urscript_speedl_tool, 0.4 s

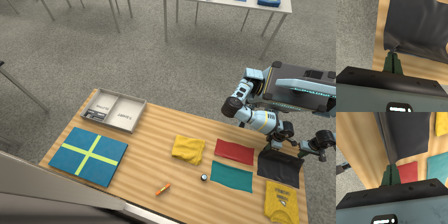R 623 1037 385, -3 99 -12, -33 -12 -94, 2. L 814 1042 334, -4 99 -12, -95 0 32, 3. Base. Camera 1136, -2 84 54, 100 2 0

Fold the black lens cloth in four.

speedl(in_tool([0.000, -0.085, 0.061, 0.08, 0.00, 0.00]), a=5) # right
rq_move(253) # right
speedl(in_tool([-0.092, 0.000, 0.056, 0.00, -0.08, 0.02]), a=5) # left
rq_move(253) # left
set_base([0.000, 0.000, 0.000])
